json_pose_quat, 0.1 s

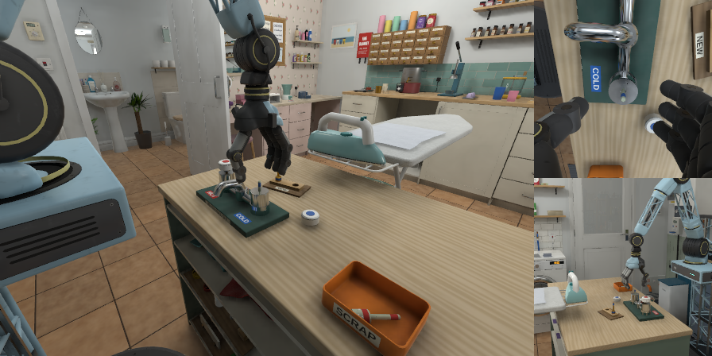R 505 21 146, 0 0 -100, 100 -4 0, 89, tips 0 -57 176, 30 54 178, 0 56 178, -30 54 178. Camera 129 -455 386, 59 70 -40, 76 -65 -1
{"arm": {"position": [0.505, 0.021, 0.146], "rotation": [0.001, 0.719, 0.695, 0.000], "gripper": 0.089, "thumb": [0.000, -0.057, 0.176], "index": [0.030, 0.054, 0.178], "middle": [0.000, 0.056, 0.178], "ring": [-0.030, 0.054, 0.178]}}

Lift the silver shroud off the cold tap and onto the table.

{"arm": {"position": [0.505, 0.021, 0.139], "gripper": 0.086, "thumb": [0.000, -0.054, 0.176], "index": [0.030, 0.051, 0.178], "middle": [0.000, 0.053, 0.178], "ring": [-0.030, 0.051, 0.178]}}
